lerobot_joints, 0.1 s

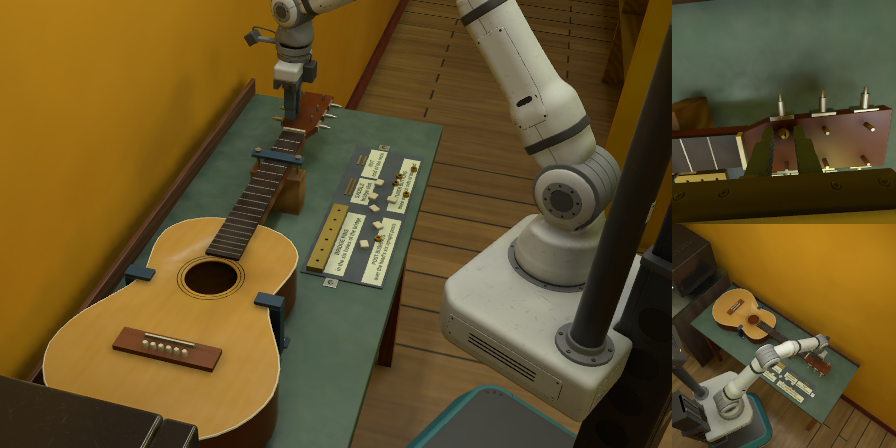R joints -5 37 86 0 57 -23, 658 50 122, 0 0 -100, 46 -89 0, 21. Torso joints 429. Base. Camera -342 1083 940, 51 -61 -61, -74 -67 5
{"j1.pos": -4.8, "j2.pos": 36.5, "j3.pos": 86.3, "j4.pos": 0.0, "j5.pos": 57.1, "j6.pos": -22.9, "grip.pos": 19, "t1.pos": 429.2, "forward.pos": 0.0, "left.pos": 0.0, "turn_left.pos": 0.0}

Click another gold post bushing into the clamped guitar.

{"j1.pos": -4.8, "j2.pos": 35.5, "j3.pos": 85.9, "j4.pos": -0.1, "j5.pos": 58.5, "j6.pos": -22.9, "grip.pos": 19, "t1.pos": 429.2, "forward.pos": 0.0, "left.pos": 0.0, "turn_left.pos": 0.0}
